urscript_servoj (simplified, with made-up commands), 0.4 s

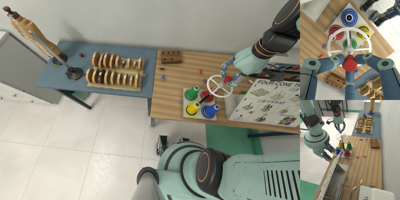R joints 15 -7 121 3 57 -121, 321 -84 328, 0 0 -100, -25 97 0, 22, tips 0 -19 145, 16 9 145, -17 10 145. Torso joints 267. Base. Camera 29 216 740, 36 4 -93, 11 -99 0
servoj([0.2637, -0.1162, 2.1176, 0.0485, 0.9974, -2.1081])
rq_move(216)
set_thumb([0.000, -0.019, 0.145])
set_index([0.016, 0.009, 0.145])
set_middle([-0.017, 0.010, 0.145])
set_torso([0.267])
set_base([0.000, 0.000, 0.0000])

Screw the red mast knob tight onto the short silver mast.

servoj([0.2607, -0.1090, 2.1194, 0.0448, 0.9913, -2.1035])
rq_move(242)
set_thumb([0.000, -0.009, 0.141])
set_index([0.003, 0.001, 0.138])
set_middle([-0.003, 0.002, 0.138])
